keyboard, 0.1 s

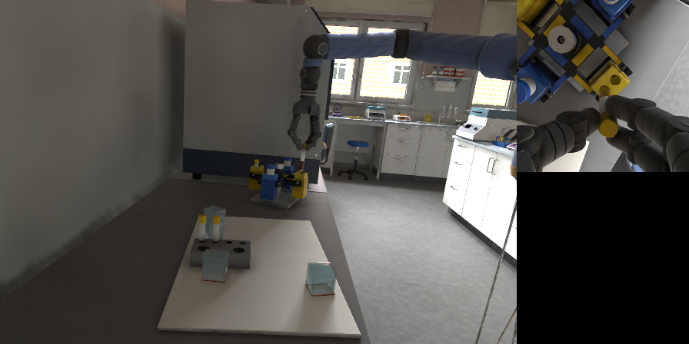R 186 217 1384, -1 100 -1, 96 1 29, 3, tips 0 -13 177, 15 11 178, -15 14 178. Base. Camera 463, 2 24 97, 100 -7 0

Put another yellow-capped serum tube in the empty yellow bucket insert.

> a1 f2 l1 x3
